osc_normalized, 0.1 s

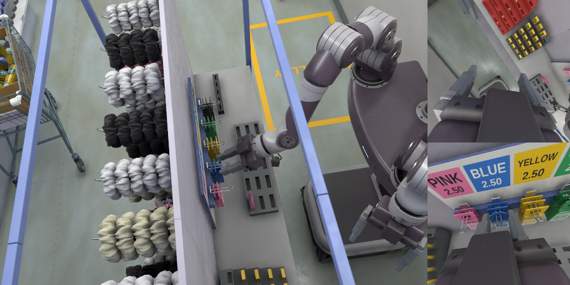R 577 44 210, 87 1 -50, 0 -100 0, 41. L 272 397 391, 28 27 -92, 71 -71 0, 94. Base. Camera 551 585 1246, 4 -51 -86, -99 12 -12

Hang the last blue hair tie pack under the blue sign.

[0.000, 0.000, 0.000, 0.000, 0.000, 0.000, -0.22, 0.000, 0.000, 0.000, 0.000, 0.000, 0.000, -1.00, 0.000, 0.000, 0.000]
